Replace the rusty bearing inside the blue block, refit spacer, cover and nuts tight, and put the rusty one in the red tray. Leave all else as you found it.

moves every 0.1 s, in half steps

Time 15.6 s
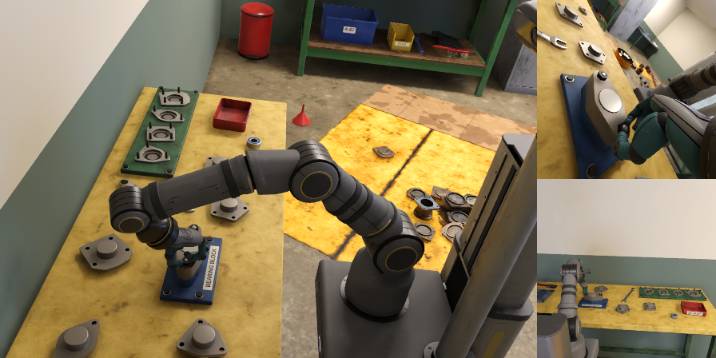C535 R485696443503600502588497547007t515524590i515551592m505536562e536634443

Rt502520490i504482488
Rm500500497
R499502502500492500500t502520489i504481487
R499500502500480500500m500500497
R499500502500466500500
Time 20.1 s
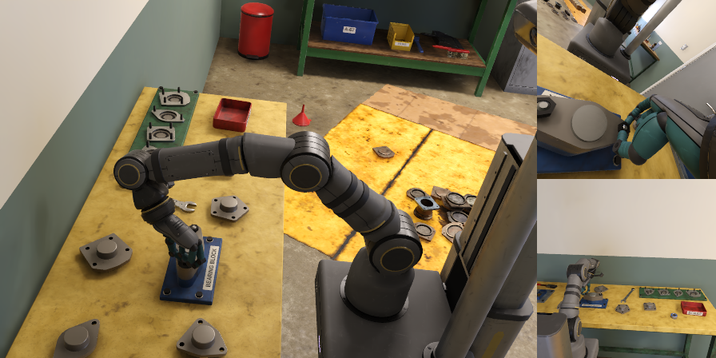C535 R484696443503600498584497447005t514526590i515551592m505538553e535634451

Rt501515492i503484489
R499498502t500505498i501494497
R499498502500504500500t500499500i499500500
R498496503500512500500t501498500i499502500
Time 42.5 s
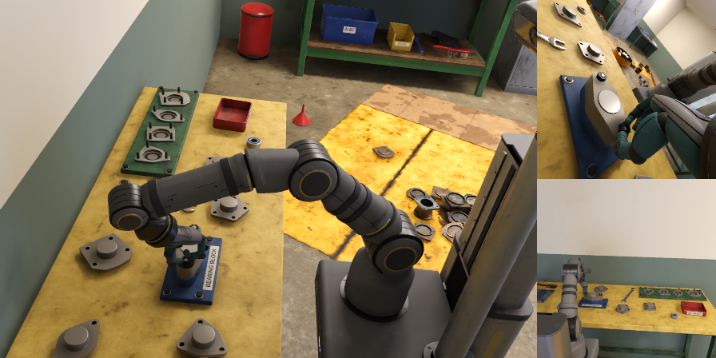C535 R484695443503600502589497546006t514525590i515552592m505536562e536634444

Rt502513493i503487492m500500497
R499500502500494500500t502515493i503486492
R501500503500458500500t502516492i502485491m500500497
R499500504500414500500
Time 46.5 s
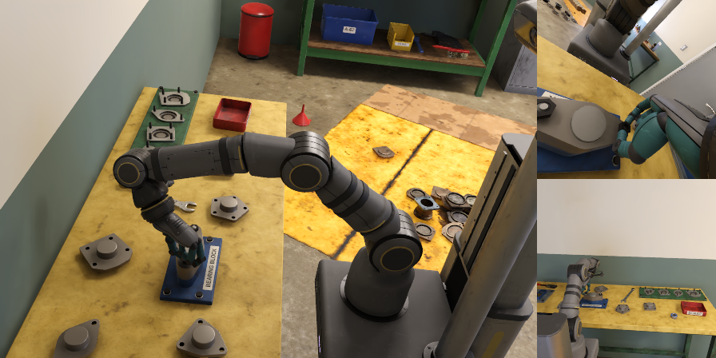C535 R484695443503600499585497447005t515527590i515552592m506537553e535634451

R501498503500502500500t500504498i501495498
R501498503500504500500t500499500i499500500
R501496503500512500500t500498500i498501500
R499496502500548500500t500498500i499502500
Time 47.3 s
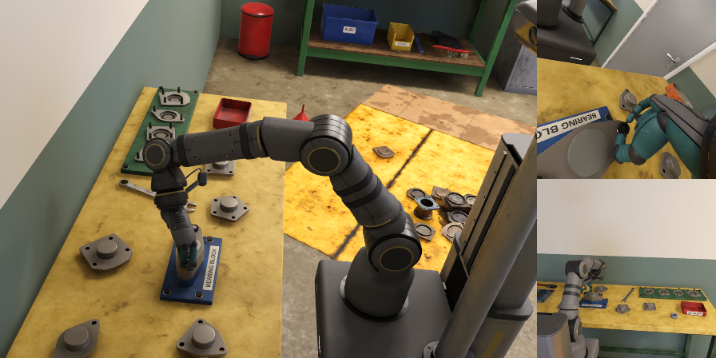C535 R483695443501600498539497408014t515521590i514558591m506537554e543626453

R499498504498642499500i500501500m500500505
R501498506498642499500m500500505
R501498506500642500500t499500500
R502500504500642500500m500500503
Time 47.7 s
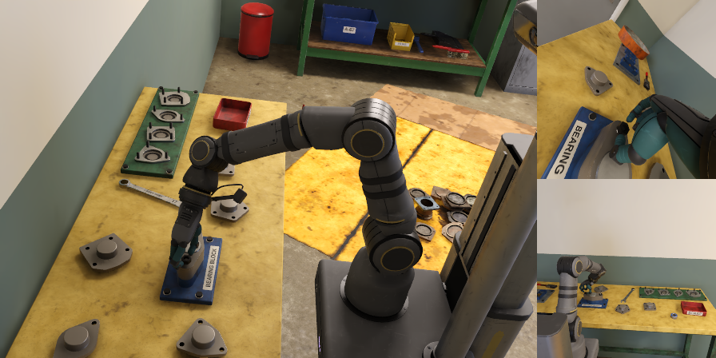C535 R483694444499600497451497413015t514520590i514559591m506537561e560616453

R502500504500638500500
R502500504500624500500
R502500504502606501500
R501498503501590503500
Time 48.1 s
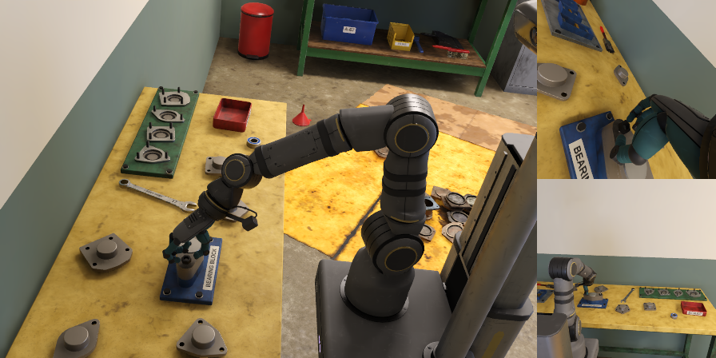C535 R484695444498600499407498464015t514520590i514559591m506537562e576612452

R497498501501576503500
R498496499501568503500
R498498499499566502500
R498498499499566502500
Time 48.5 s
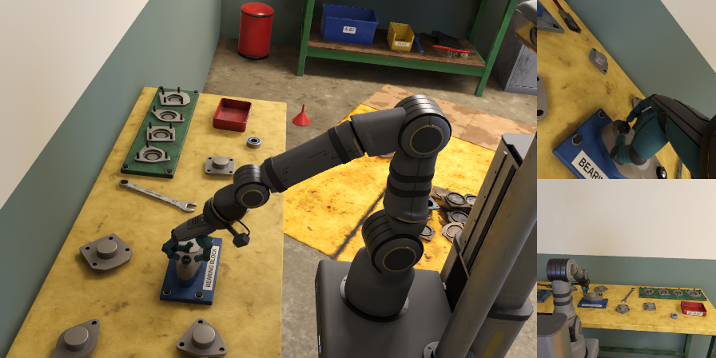C535 R484694444497600500400497503015t514520590i514559591m506537562e581612451

R499498502499572502500
R498498503502588501500
R498498503502606501500
R496496502502622504500
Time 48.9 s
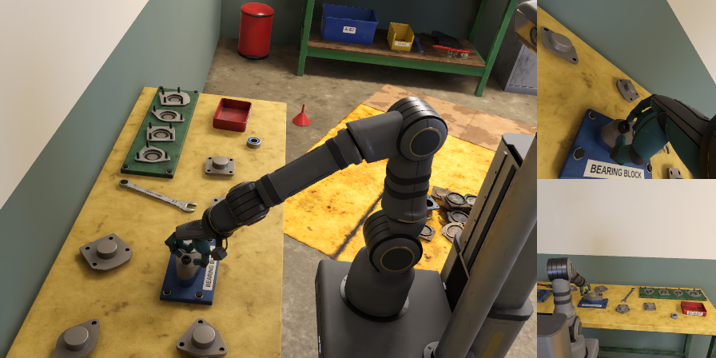C535 R485695444499600501410498543015t514520590i514559591m506537562e578612450

R497496501502634504500
R498496499501640503500
R501500498502642501500
R501502498500642500500
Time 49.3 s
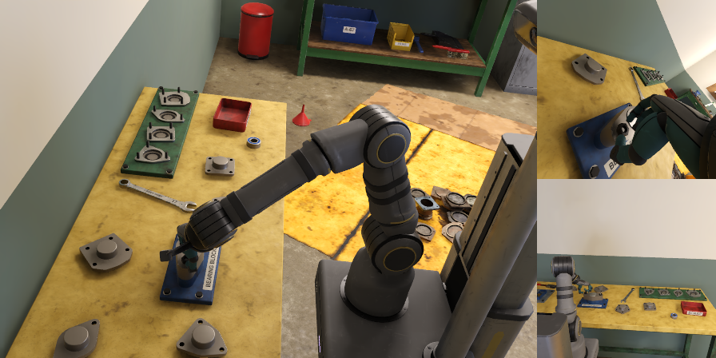C535 R484694444499600503475497597015t514520590i514559591m506537562e563616447

R501502498501642498500
R500502500501642498500
R500502500501642498500
R500502500501642498500e413570501
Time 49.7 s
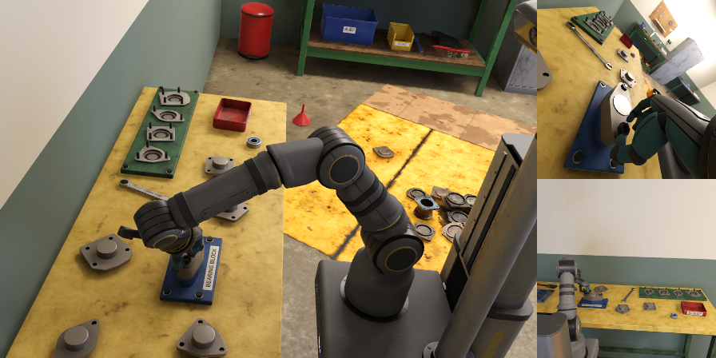C535 R484695443501600503553497585015t514520590i514559591m506537562e545626443

R500502500501634498500
R499502502501596498500
R499500502500552500500
hold
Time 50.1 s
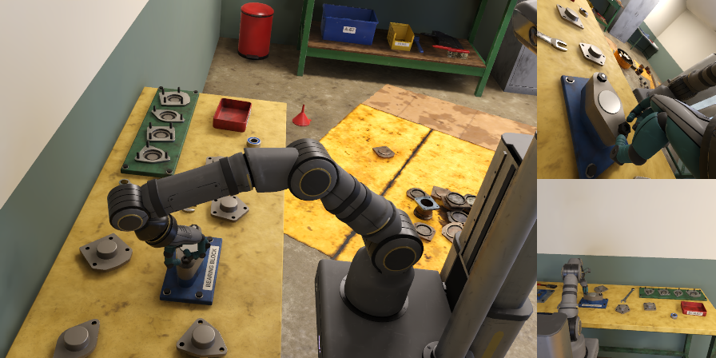C535 R484695443503600502588496548015t514520590i514559591m506537562e536634444

hold
hold
R499498502500500500500t500503500i500497500
Rt501505500i501495500
hold
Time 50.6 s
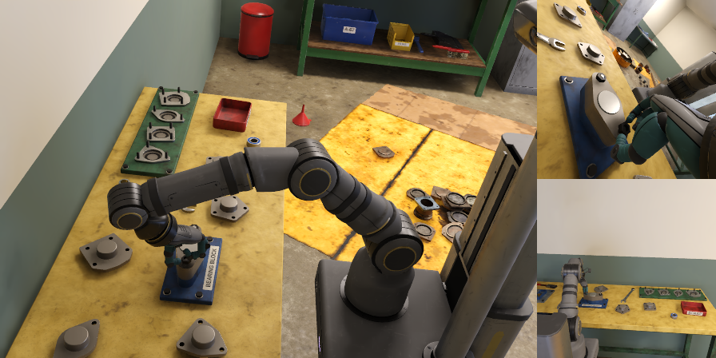C535 R484695443503600502589497546013t514521590i514558591m506537562e536634444

Ri501495500
Ri500495500
Rt500501500i500495500
Rt500502500i500501500
R500500500t500504498i501495497m500500499
Rt501510495i502489494m500500497
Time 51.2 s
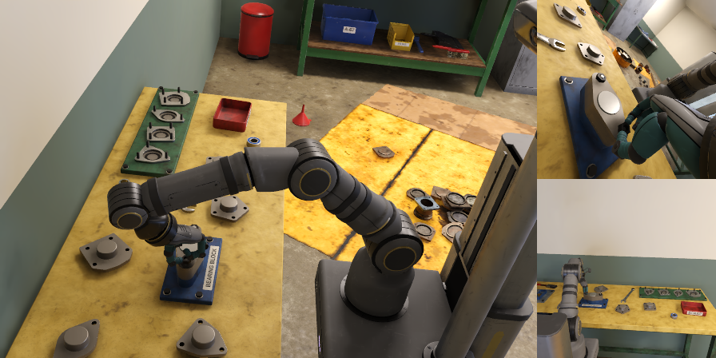C535 R484695443503600502589497546006t515526590i515552591m506537562e536634444

Rt501514492i503484491
R500500500500492500500m500500497
R500500500500458500500t502515492i504484491m500500497
R501500503500416500500i503484491
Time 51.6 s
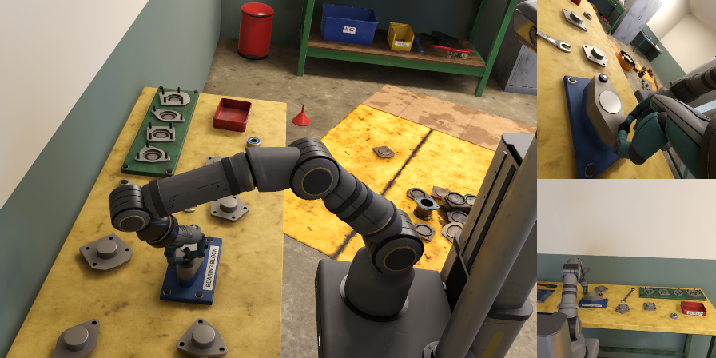C535 R484695443503600502583497556005t515526590i515552591m506537558e536633444

R501500503500382500500m500500497
R501500503500366500500
R501500503500362500500
R499500504501362498500m500500498
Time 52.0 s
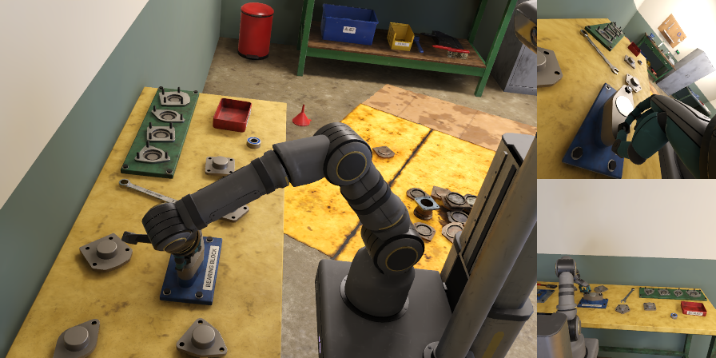C535 R484695444500600503523497597005t516526590i515551591m506537555e547624443

R499500504501364498500
R499502504501364498500
R499502504500364500500m500501498
R499502504500364500500
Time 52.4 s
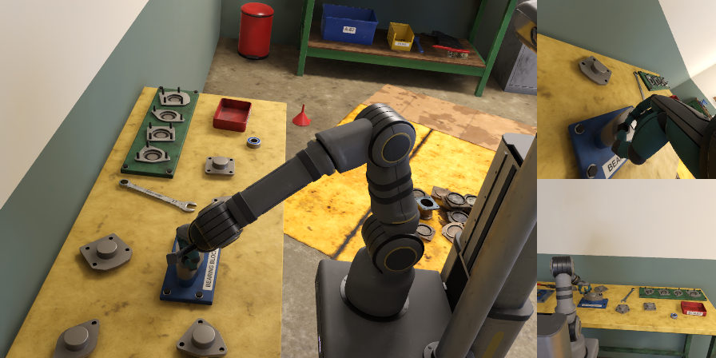C535 R484695444498600503457496590006t516526590i515551592m506537553e564615447

R501502503500370500500
R501502503501378498500
R499502502500396500500
R499502502500412500500
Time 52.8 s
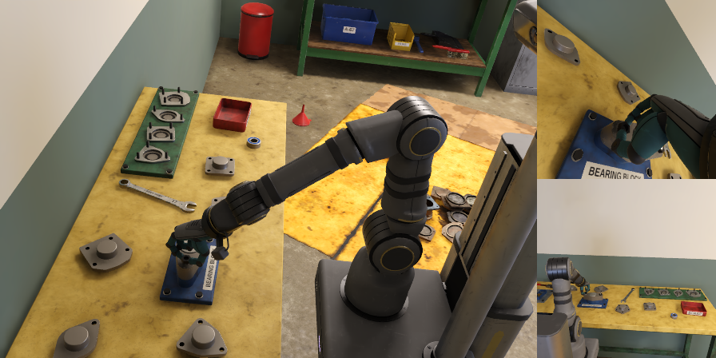C535 R484695444497600501406497534006t516526590i515551592m506538552e578612450

R499502502500428500500
R499502502500436500500
R501502503500440500500
R501502503498442499500
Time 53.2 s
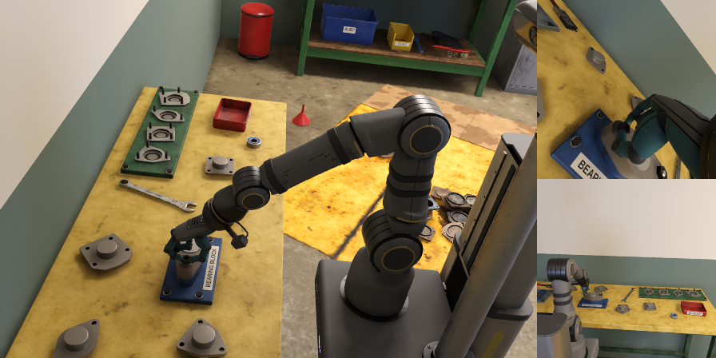C535 R484695444497600501400497501006t516526590i515552592m506538552e581612451

R501502503498440499500
R499502502498436499500
R499502502498426499500t499515493i504483490
R499502502497414501500
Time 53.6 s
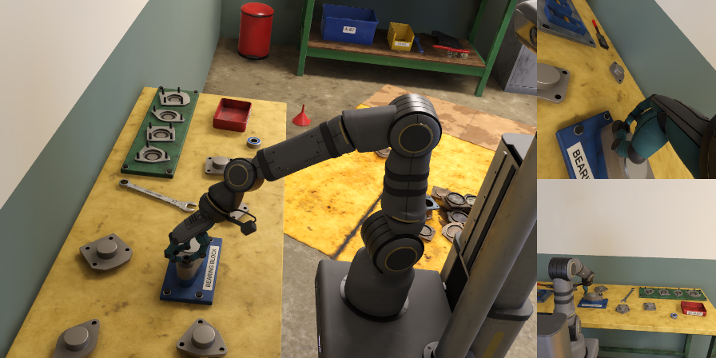C535 R484695444498600500408498460005t516527590i515552592m506538552e578612452

R497502501497396501500
R497502501497378501500
R498502499497368501500
R498502499496364499500
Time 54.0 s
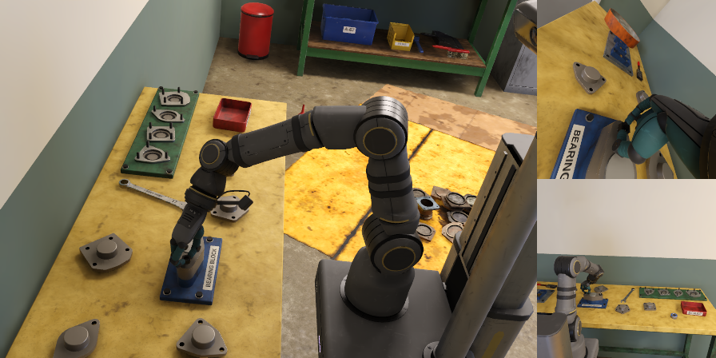C535 R483694444498600498453498412006t515527590i515552592m506538552e565614452

R498502499497362498500
R498502499497362498500
R498502499498362499500
R500502500498364499500
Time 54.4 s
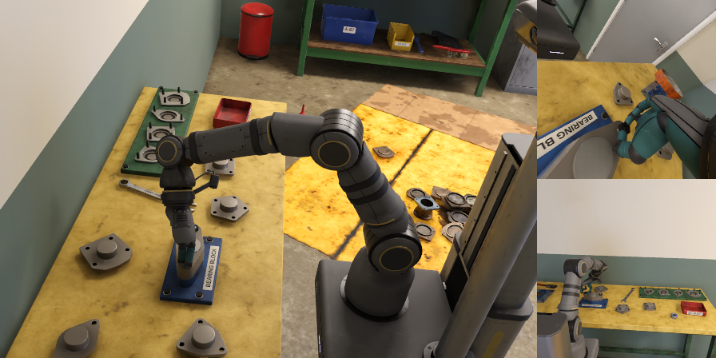C535 R484694443500600497529497404006t515527591i515552592m506538552e547623454

R500502500499364497500
R500502500499370497500
R500502500499406497500
R500502500499448497500
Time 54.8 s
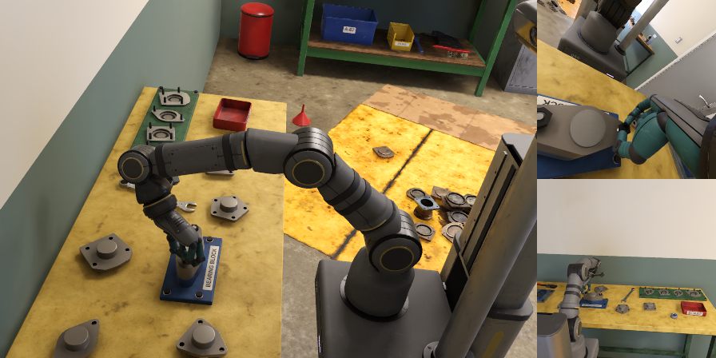C535 R484694443502600498582497443006t514527591i515552592m506538552e536633452

hold
hold
hold
R497496501t501514493i504484490
R497488501t500512494i503485491
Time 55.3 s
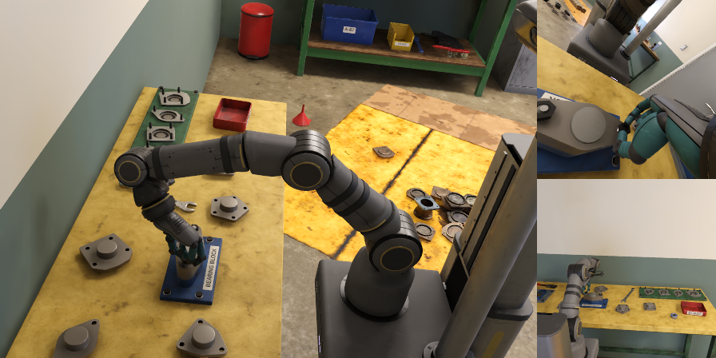C535 R484694443502600498584497446006t514527591i515552592m506538552e535634451

R496476499500506500500t500510494i503486492
R492466497500514500500t500509495i503487493
R475468491500534500500i502488493
R454476482498554499500t501509496i501490494e486518503
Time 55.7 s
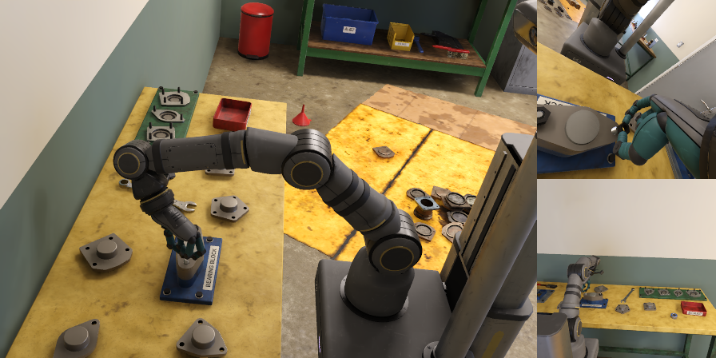C535 R482690443502600498580497441006t513526590i519550592m506538552e535634452

R429486473498578499500i498491494
R412494467498592499500
R403498463500602500500
R400504463500606500500
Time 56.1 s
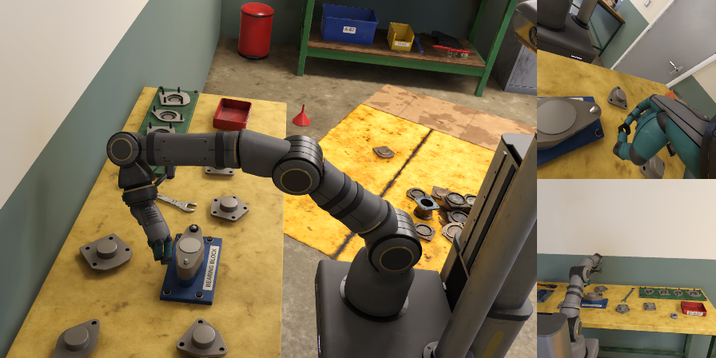C535 R472689438502600497551497414006t513525591i515551592m506538552e532638453

R409526464499606502500
R421552470499600502500t502509496i502491495
R448578481499582502500
R470592490499560502500
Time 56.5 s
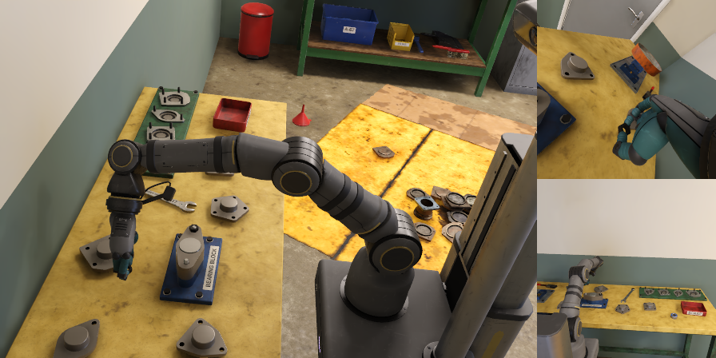C535 R456695432500600497490497401006t514525591i515550592m506538552e532638452

R489588498499540502500
R497574501499526502500
R501554503500516500500
R502540501e497506491
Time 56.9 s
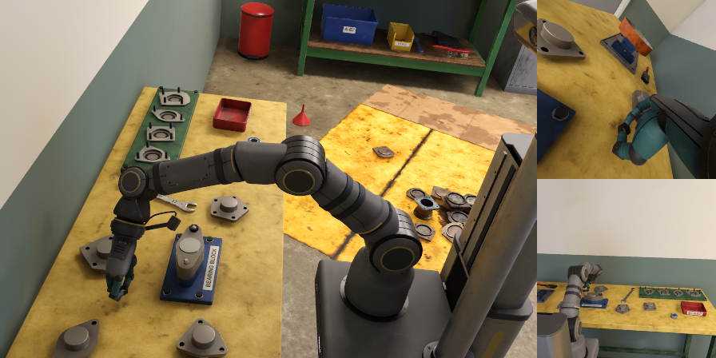C535 R455708432499600496471496404006t514525590i516550592m506538552e533637451

R500528500
R500522500
R500514500
hold
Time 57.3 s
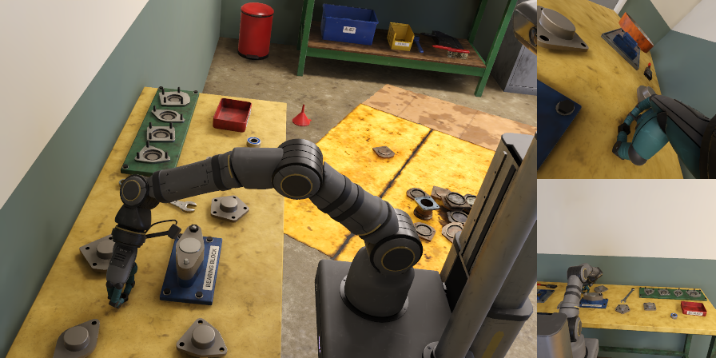C535 R455712432499600497470497405006t514525590i516550592m506538552e532638450

hold
hold
Rt501505498i501495498
Rt500500501i500499500
R502500501500498500500t500499500i500501500
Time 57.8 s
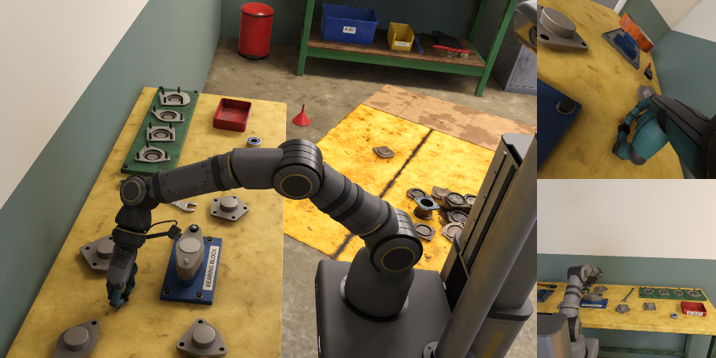C535 R455713432499600497470497405007t514525591i516551592m506538552e532638450

R502498501t500498500i500502500
R499490502500500500500t500497500i500502500
R499476502500506500500t500497500i500503500
R499452502500522500500t500495500i499506500m500499504
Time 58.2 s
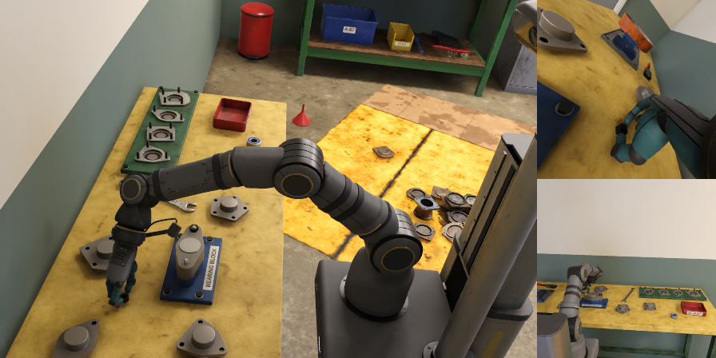C535 R454711432499600497469497405012t514521591i516554592m506538552e532638450

R503430502500540500500t500498500m500498506
R508406510501560503500i499504500m500499507
R519394522502570501500m500500505
R540404548500564500500m500500504
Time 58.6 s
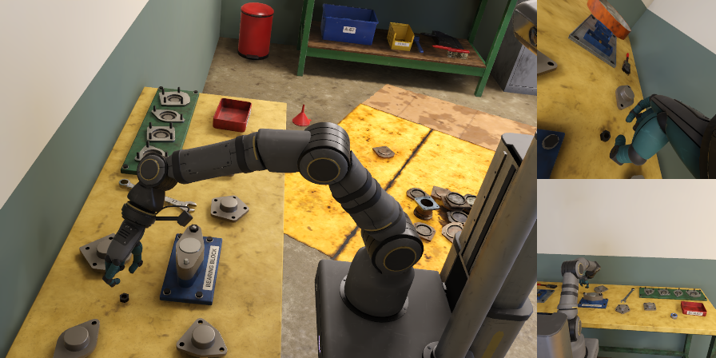C535 R456698433498600498444497417015t514520591i515559592m506536559e542627448

R563426572500548500500
R582456594500528500500
R592480605
R594494609
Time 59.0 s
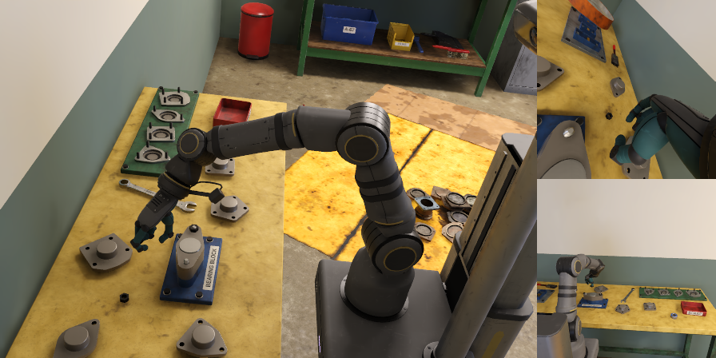C535 R469689449497600498427496431015t514520591i514559592m506536562e557617451

R594500609498502499500
R592500608498512499500
R586500599498528499500
R563500572501560498500
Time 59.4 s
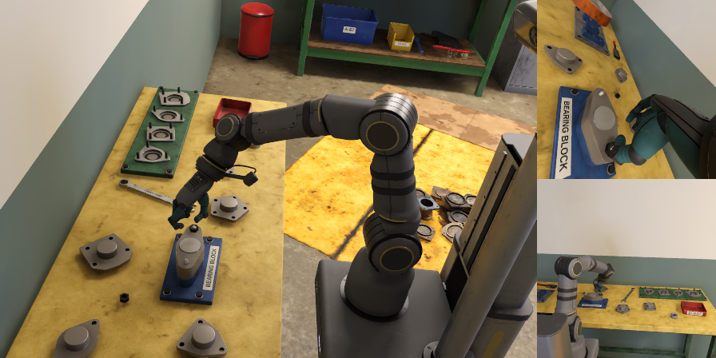C535 R484689466496600497421495439015t514520591i514559592m506536562e568614455

R538500541502586497500
R516500515502598497500
R506500506501598498500
R501498503500592500500
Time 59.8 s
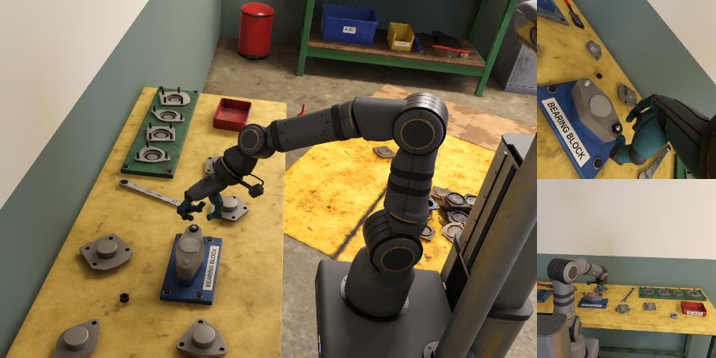C535 R488689469498600500401498487015t514520591i514559592m506536562e582612454

R497498501501588503500
R497496498501582503500
R498498499501582503500
R498500499499588502500
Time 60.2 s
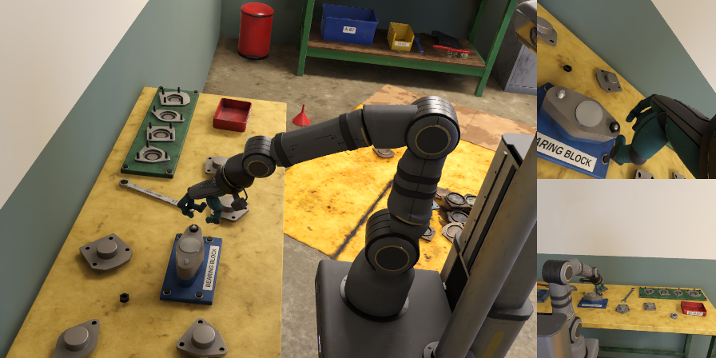C535 R488689469498600501406497534015t514520591i514559592m506536562e586612451

R499500502500594500500
R496498502502604501500
R496496502503610502500
R494496501502616504500
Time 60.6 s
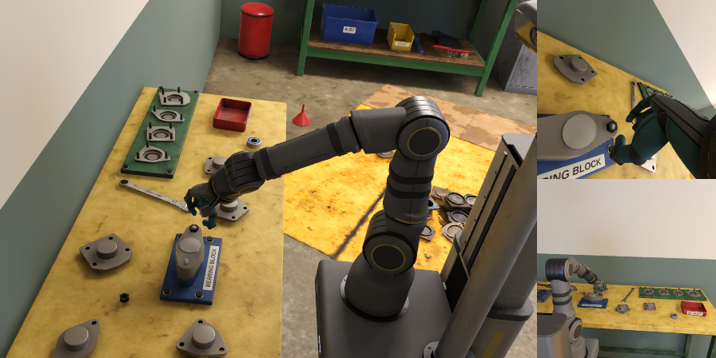C535 R488689469499600502440498580015t514520591i514559592m506536562e580612450

R493498500502618504500
R493500500502620501500
R493500500500620500500
R494500498501620498500
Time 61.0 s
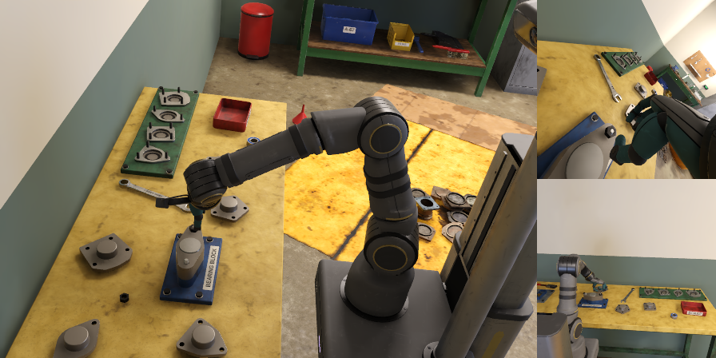C535 R487689469500600503504497600015t514520591i514559592m506536562e564615453

R494500498501620498500
R494502498501620498500
R493502500501616498500
R494510501500604500500e427556517
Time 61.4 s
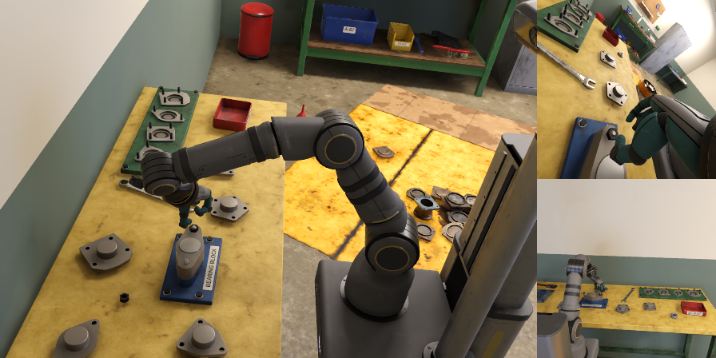C535 R486689468502600503565497576015t514520591i514559592m506536562e547624455

R496520499500584500500
R499528502500556500500
R500530500500532500500
R499528502
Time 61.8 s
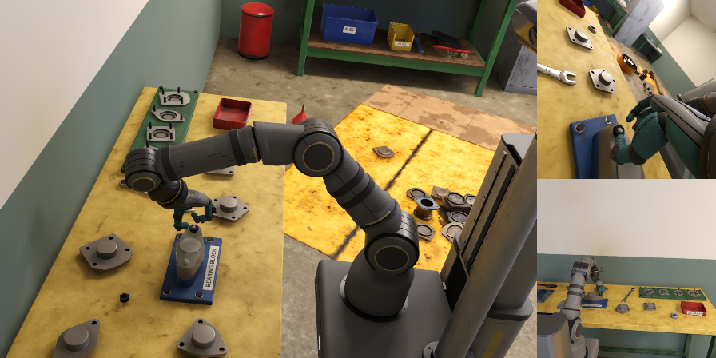C535 R485693468503600502586497551015t514520591i514559592m506536562e539630457

R500524500500504500500
R499516502
hold
hold
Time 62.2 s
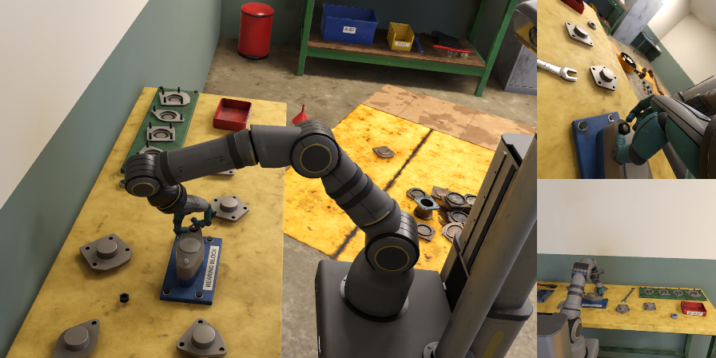C535 R485696468503600502586497550015t514520591i514559592m506536562e538631457

hold
R502500501t500502500i500497500
Rt500505500i500495500
Ri500495500
Ri500495500
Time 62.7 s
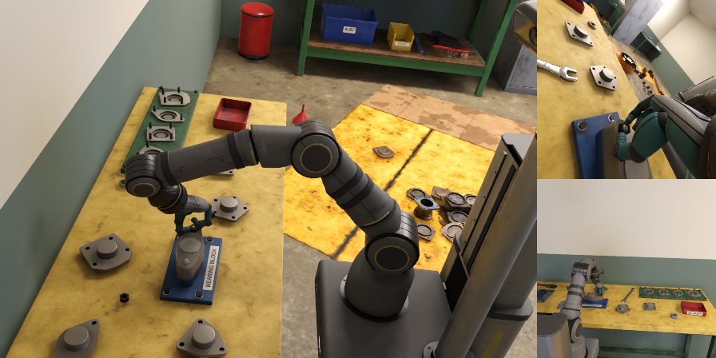C535 R485696468503600502586497550009t514524591i515554592m506536562e538631457

Ri501495500
Rt501502500i501495500
Rt500500499i500497498
Rt501508495i502490494m500500499
Rt502516491i504484489m500500497
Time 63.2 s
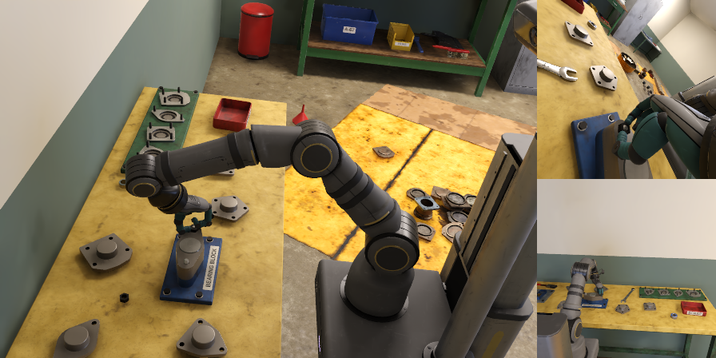C535 R486696468503600502586497550006t515525590i515551591m506536561e538631457

Rt502519490i504482488
Ri504480487m500500497
R499500502500488500500t502520489m500500497
R499500502500476500500
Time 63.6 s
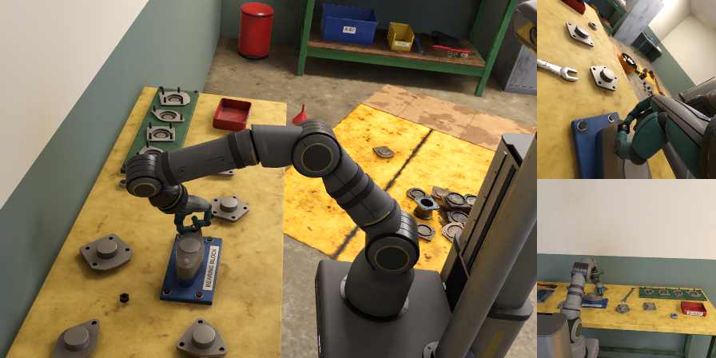C535 R486696468503600502585497553005t514526590i516551592m506536557e539631457

R499500502500462500500i504480486m500500497
R499500502500454500500
R499500502500446500500
R500500500500438500500t503520488m500501498
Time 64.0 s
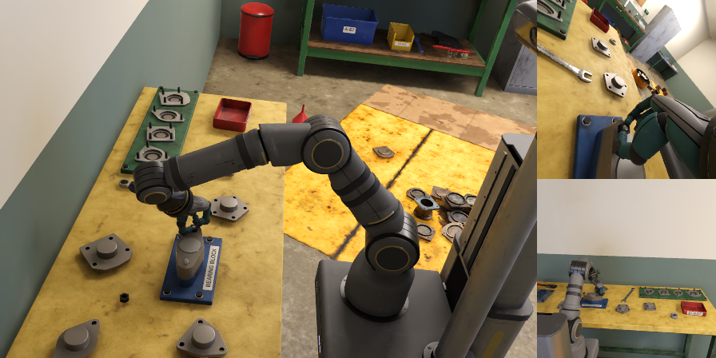C535 R486696468502600503571497570005t514526591i515551592m506536555e542628456

R502500501500428500500
R502502501500418500500
R501500503501406498500
R501500503501394498500
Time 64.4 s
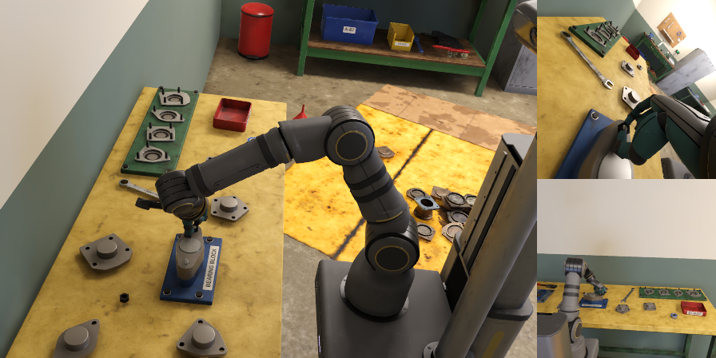C535 R486696469500600503527497596006t515526591i515551592m506537553e551621455

R501500503501380498500
R499500504498372499500
R499500504498366499500
R501502503500366500500
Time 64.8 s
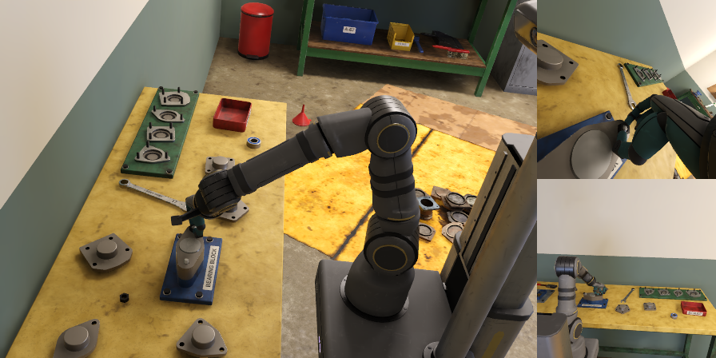C535 R485696469499600502456497590006t515526591i515551592m506537553e567614453

R501502503500376500500
R501502503500392500500
R501502503500412500500
R501502503500426500500
